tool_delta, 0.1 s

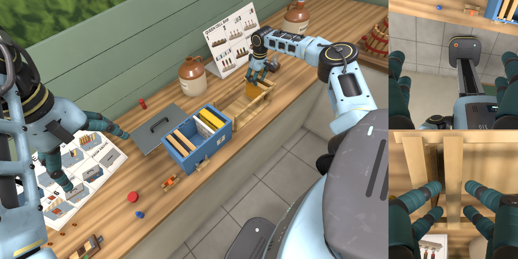R 209 671 743, 0 100 0, -76 0 -65, 27, tips 19 -22 131, 19 22 131, -19 21 131, -19 -21 131. L -246 295 172, 0 100 0, 65 0 76, 112, tips 19 66 131, 19 -66 131, -19 -66 131, -19 66 131. Base. Camera 1673, -12 81 57, 99 15 0

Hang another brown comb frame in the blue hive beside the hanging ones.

R500500514500500500501t500501500i500500500m500500500r500500500 B500500500
